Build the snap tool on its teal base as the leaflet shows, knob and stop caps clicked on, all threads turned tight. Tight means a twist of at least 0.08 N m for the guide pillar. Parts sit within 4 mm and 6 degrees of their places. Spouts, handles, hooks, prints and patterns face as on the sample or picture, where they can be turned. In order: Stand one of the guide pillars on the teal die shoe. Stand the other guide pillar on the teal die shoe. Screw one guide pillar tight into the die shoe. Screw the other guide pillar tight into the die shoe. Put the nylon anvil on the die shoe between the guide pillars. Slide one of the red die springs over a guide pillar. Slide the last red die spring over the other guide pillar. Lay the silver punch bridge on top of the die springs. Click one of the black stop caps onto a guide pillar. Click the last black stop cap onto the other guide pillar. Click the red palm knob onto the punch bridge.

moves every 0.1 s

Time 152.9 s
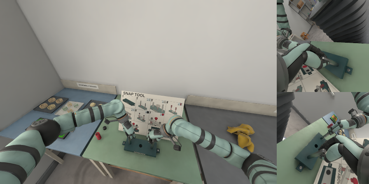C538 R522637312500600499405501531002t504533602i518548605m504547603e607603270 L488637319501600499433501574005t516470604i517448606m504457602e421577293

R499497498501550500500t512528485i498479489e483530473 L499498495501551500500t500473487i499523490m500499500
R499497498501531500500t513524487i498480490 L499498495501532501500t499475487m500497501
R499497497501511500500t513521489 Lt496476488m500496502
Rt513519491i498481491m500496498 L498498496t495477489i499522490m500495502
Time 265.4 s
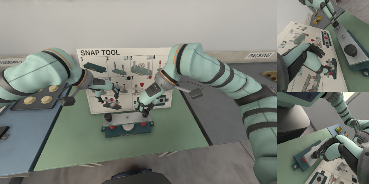C550 R510574292500600500407500462005t513531604i518548606m503548606e598555295 L473579308500600500411500454044t512489605i518432606m503432605e389555268

Rt500505500i500494500m500494500
Rm500497499
R500499499t500506498i500495498m500497498
R500501499t501510496i499492497m500496498
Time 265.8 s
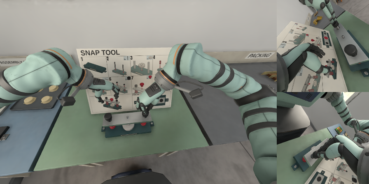C550 R510574292500600500407500462000t513535605i518543606m503543605e598555295 L473579308500600500411500454044t512489605i518432606m503432605e389555268

R500504499t501509497
R501504499t501503499i500497499m500499500
R501506499t501505499i500496499m501499500
R500508500t501509497i499493497m501498499
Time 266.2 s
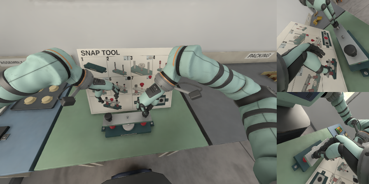C549 R510575293500600500407500463000t512536604i518542605m503541605e598557295 L473579308500600500411500454044t512489605i518432606m503432605e389555268

R500509500t502512496i499492497m500497499
R500511500
R500512500
Rt502509497i499493497
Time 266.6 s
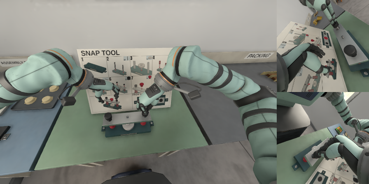C549 R510575293500600500407500463000t512537604i518542605m503540605e598557295 L473579309500600500411500454044t512489605i518432606m503432605e389556269

Rt502508497m501498499
Rt502509497
Rt502512496i499492497m501497499
hold
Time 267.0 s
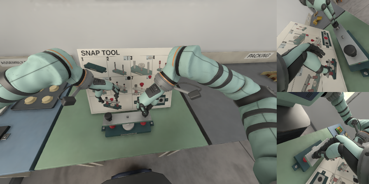C549 R510575293500600500407500463000t511536604i517542605m504541605e598557295 L473579309500600500411500454044t512489605i518432606m503432605e389556269

hold
Rt502508497i500494498m500498499 L499497500t500502500i500498500m500498500
R500504500 L494490498503501502500t500507500i500493500m500493500
R500496500t502507498i500495498m500499499 L487481496506502504500
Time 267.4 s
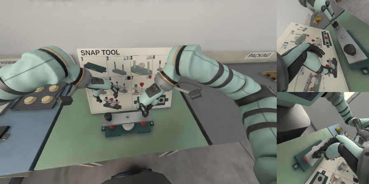C550 R510575293500600500407500462000t512537604i518542605m504541605e598556295 L471576308498600503411500455052t512492605i518428606m503428605e388554268

R501486500500501500500t501499500i500502500m499505501 L477471494509504505500
R506479499500503501500t501485501i500515502m500513501e504490498 L469466494511505506500
R521490500500507501500t501477500i500522501m500522501e520497486 L461469499511505506500
R535506503499511500500t501478500i500520500m500517500e536504473 L455476507509504505500
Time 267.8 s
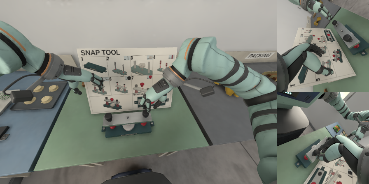C550 R517571293500600500405500470023t513521605i518555608m504557606e603553292 L456563308491598520408499461057t512495605i518426606m503426605e381546259

R541515505499512500500i499516497m500515499 L453485515505503504500
R539518505500512500500 L453492521502503502500
R529514504501510499500 L453498526500502501500
R517509502501507499500i500502500 L454501529499502501500
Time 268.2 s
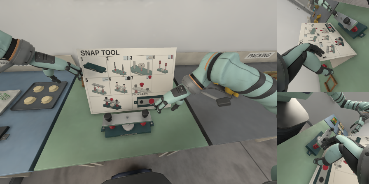C549 R531578296499600500401499486044t513511605i517567605m503568605e618554277 L435560318490597523407498465057t512496605i518426606m503426605e375545251

R508504500500503499500 L459505534
L467508540499500500500
L481511546
L496514550499500500500
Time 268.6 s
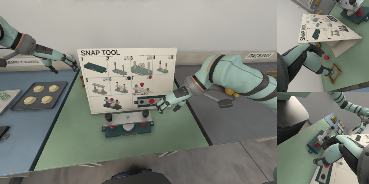C549 R533578296500600500401500488045t513511605i518568605m503568605e620553274 L424564337491597521406499466057t512496605i518426606m503426605e380549258

L511515548500499500500
L522515545
L529516542501498500500
R500499499 L533519538502498500500
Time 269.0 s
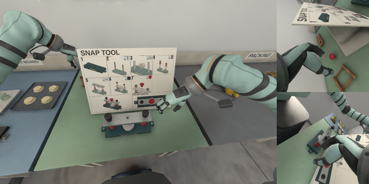C550 R533578295500600500401500488045t513511605i518568605m503568605e620553274 L433571357492598520407499464057t512496605i518426606m503426605e395551274

L534524535
L532529531502499501500
L528534525503499501500
L522537518
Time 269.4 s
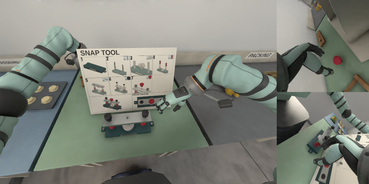C550 R532578295500600500401500488045t513511605i518568605m503568605e620553274 L446585369491597523407500463057t512496605i518426606m503426605e411555283

L513532509
L506524502
L502514499
L500506498501500500500
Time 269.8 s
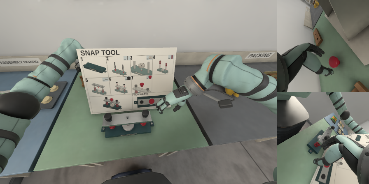C550 R532578295500600500401500488045t513511605i518568605m503568605e620553274 L448594371490597523407500463057t512496605i518426606m503426605e416560284

L500502498
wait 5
L499498498
hold
hold
hold
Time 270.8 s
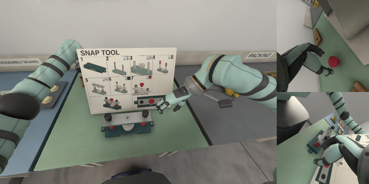C550 R532578295500600500401500488045t513511605i518568605m503568605e620553274 L448594372490597524407500463057t512496605i518426606m503426605e415560284

L500507497
L500515496
L499516497
L499513498
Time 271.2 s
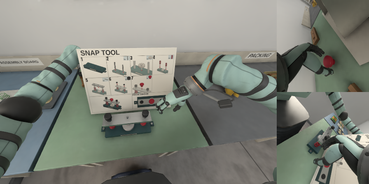C550 R532578295500600500401500488045t513511605i518568605m503568605e620553274 L448601371490597524407500463057t512496605i518426606m503426605e415563283

L500506498
hold
hold
Lt500498500i500502500m500503500
Lt500492500i500508500m500508500
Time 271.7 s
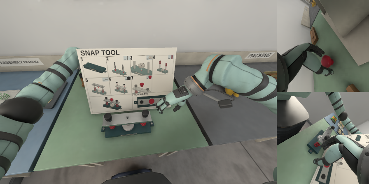C550 R532578295500600500401500488045t513511605i518568605m503568605e620553274 L448602371490597524407500463057t512495605i518426606m503426605e415564283

Lt500489500i500511500m500512500
Lt500489500i500511500m500512500
Lt500491500i500505500m500505500
Lt500497500i500505500m500504500
